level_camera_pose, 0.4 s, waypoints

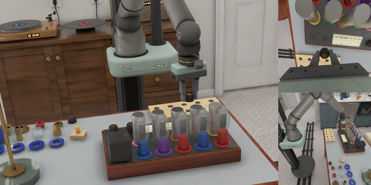R 135 539 1195, -1 100 1, -94 -1 -34, 33. Base. Camera 675, -3 39 92, 100 7 0
R534635549499600501406499466033 B500500500

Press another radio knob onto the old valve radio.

R549640543500600500405500468031
